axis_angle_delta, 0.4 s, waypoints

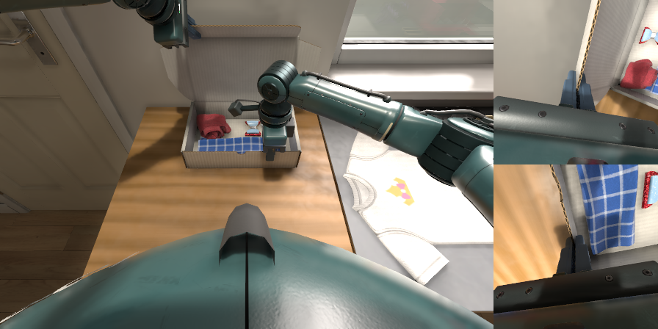R 491 -58 57, -1 0 -100, 100 0 -1, 2. L 660 115 280, 70 -26 -67, -69 -1 -72, 2. Base. Head 0 53. Camera 103 0 529, 60 0 -80, 0 -100 0

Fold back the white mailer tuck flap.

right position: 0.0 0.0 0.0; rotation: 0.63 0.52 -0.58 0.3; gripper: 0.0
left position: -0.3 -0.1 -1.1; rotation: 0.00 -1.00 0.00 24.6; gripper: 0.0
base: 0.0 0.0 0.0
head: -0.1 -0.3
